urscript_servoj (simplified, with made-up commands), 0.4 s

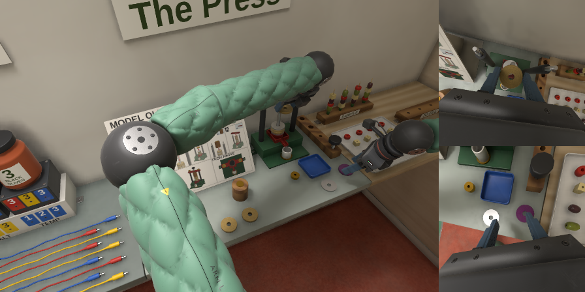R joints 125 69 -123 136 -104 60 48, 629 -277 69, 46 19 -87, 38 -92 0, 58. L joints 114 13 -102 91 83 -77 -100, 843 -151 204, 50 0 -86, 0 -100 0, 49. Torso joints 562. Base. Camera 238 300 725, 69 -24 -69, -38 -92 -6
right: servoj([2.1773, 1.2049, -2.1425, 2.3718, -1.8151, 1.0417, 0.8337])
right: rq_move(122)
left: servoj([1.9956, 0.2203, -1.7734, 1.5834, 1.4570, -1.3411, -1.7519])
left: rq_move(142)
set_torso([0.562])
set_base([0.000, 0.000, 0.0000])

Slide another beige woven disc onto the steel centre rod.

right: servoj([2.1783, 1.2054, -2.1420, 2.3735, -1.8153, 1.0427, 0.8348])
left: servoj([1.9674, 0.2076, -1.7747, 1.5202, 1.4435, -1.3276, -1.7965])
left: rq_move(162)
set_base([0.000, 0.000, -0.0003])
